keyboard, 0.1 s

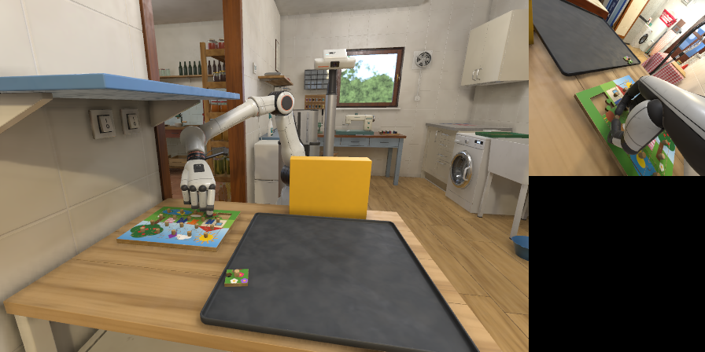R -197 363 829, 1 100 -5, 29 -5 -95, 2, tips 24 49 154, 26 81 157, 9 64 89, -15 61 79, -31 59 72. Base. Camera 377, 0 26 97, 100 1 0

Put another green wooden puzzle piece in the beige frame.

> r7 z7 thumb 0 -4 1 index 0 6 1 middle 0 -2 7 ring 0 -1 4 little -1 1 3
